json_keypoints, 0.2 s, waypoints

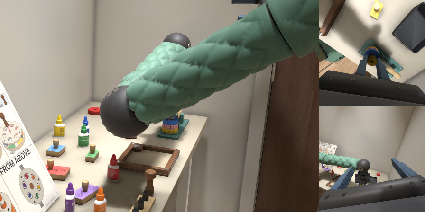R 656 -157 407, 65 76 -7, 72 -59 36, 110. L 747 9 78, 0 0 -100, 88 -47 0, 26. Base. Camera -376 1158 580, 69 -67 -29, -68 -73 7
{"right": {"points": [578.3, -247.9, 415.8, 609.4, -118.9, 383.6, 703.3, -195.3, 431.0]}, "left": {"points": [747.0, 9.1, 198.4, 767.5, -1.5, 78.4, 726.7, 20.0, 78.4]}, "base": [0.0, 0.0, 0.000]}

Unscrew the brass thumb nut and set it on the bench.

{"right": {"points": [577.9, -247.8, 415.9, 609.1, -118.9, 383.7, 703.0, -195.3, 431.2]}, "left": {"points": [747.8, 8.9, 198.4, 757.7, 8.1, 78.4, 737.8, 10.0, 78.4]}}
